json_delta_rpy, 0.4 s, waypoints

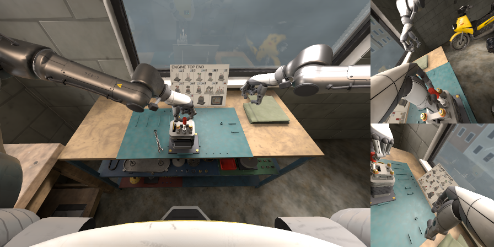R 578 -295 298, 0 0 -100, 82 57 0, 10, tips 17 32 122, 18 70 124, 7 47 80, -11 43 71. L 492 1 257, -4 -6 -100, -25 97 -5, 3, tips 17 -37 122, 19 -64 124, 7 -49 68, -11 -46 60. Base. Head 0 50. Camera 133 -2 667, 64 0 -77, 0 -100 0

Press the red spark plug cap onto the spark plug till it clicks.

{"right": {"position": {"x": 0.2, "y": 0.9, "z": 0.2}, "grip": 0.10, "thumb": {"thumb_x": -0.2, "thumb_y": 0.1, "thumb_z": 0.1}, "index": {"index_x": -0.5, "index_y": 0.2, "index_z": 0.6}, "middle": {"middle_x": 0.0, "middle_y": -0.6, "middle_z": -0.6}, "ring": {"ring_x": 0.0, "ring_y": 0.0, "ring_z": 0.1}}, "left": {"position": {"x": -0.6, "y": 1.8, "z": -15.1}, "rotation": {"roll": -1.5, "pitch": -0.9, "yaw": 0.0}, "grip": 0.00, "thumb": {"thumb_x": 0.7, "thumb_y": -11.3, "thumb_z": -3.9}, "index": {"index_x": 1.3, "index_y": 11.1, "index_z": -5.4}, "middle": {"middle_x": 0.0, "middle_y": -0.1, "middle_z": 0.0}, "ring": {"ring_x": 0.0, "ring_y": 0.0, "ring_z": -0.1}}, "base": {"forward": 0.0, "left": -0.1, "turn_left": 0.0}}
